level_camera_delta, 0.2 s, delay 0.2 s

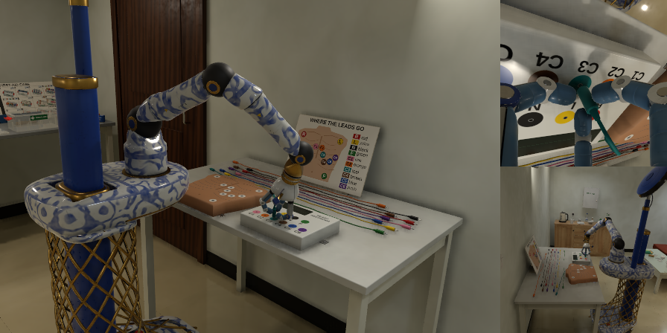R 97 548 1342, -26 91 33, -56 -41 72, 19, tips 0 -17 132, 16 8 133, -16 8 132. Base. Camera 614, 1 28 96, 100 -3 0

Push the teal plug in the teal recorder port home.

R499500502477500483501t500499500i500500500m500500500 B500500500
